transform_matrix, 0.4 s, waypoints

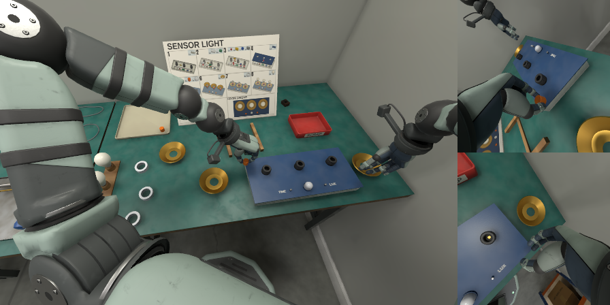R 515 -239 101, -30 47 -83, 43 -71 -56, 26, tips 12 20 104, 20 59 105, 6 58 105, -8 34 55. L 427 93 78, 1 0 -100, -45 89 0, 6, tips 13 -26 104, 13 -51 105, 6 -38 53, -9 -36 47. Base. Head 22 54. Camera 122 28 546, 54 22 -81, 37 -93 0
right matrix: 0.851 0.429 -0.303 0.515 0.525 -0.711 0.468 -0.239 -0.015 -0.558 -0.830 0.101; gripper: 0.026; thumb: 0.012 0.020 0.104; index: 0.020 0.059 0.105; middle: 0.006 0.058 0.105; ring: -0.008 0.034 0.055
left matrix: -0.895 -0.447 0.007 0.427 -0.447 0.895 0.001 0.093 -0.007 -0.003 -1.000 0.078; gripper: 0.006; thumb: 0.013 -0.026 0.104; index: 0.013 -0.051 0.105; middle: 0.006 -0.038 0.053; ring: -0.009 -0.036 0.047
base: 0.000 0.000 0.000
head: 0.384 0.944

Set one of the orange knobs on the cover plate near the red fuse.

right matrix: 0.851 0.429 -0.303 0.515 0.525 -0.710 0.469 -0.239 -0.014 -0.559 -0.829 0.101; index: 0.020 0.060 0.105; ring: -0.008 0.034 0.056
left matrix: -0.991 -0.135 0.006 0.409 -0.135 0.991 -0.002 -0.027 -0.006 -0.003 -1.000 0.084; gripper: 0.000; thumb: 0.014 -0.039 0.100; index: 0.015 -0.039 0.101; middle: 0.005 -0.037 0.053
